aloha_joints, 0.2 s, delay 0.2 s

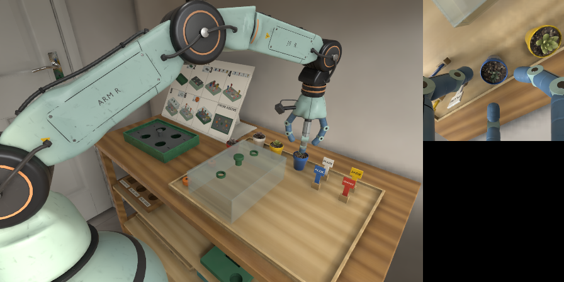R joints 106 60 51 10 73 -44, -204 -652 103, 0 1 -100, 43 -90 -1, 58, tips 0 -37 147, 32 19 146, -32 18 147. Torso joints 208. Base. Camera -474 -19 474, 63 -60 -49, -70 -72 -3
[1.843, 1.041, 0.885, 0.179, 1.278, -0.776, 0.41, 0.000, -0.037, 0.147, 0.032, 0.019, 0.146, -0.032, 0.018, 0.147, 0.208, 0.000, 0.000, 0.000]

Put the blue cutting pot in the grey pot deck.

[1.842, 1.043, 0.892, 0.178, 1.264, -0.776, 0.41, 0.000, -0.037, 0.147, 0.032, 0.019, 0.146, -0.032, 0.019, 0.146, 0.208, 0.000, 0.000, 0.000]
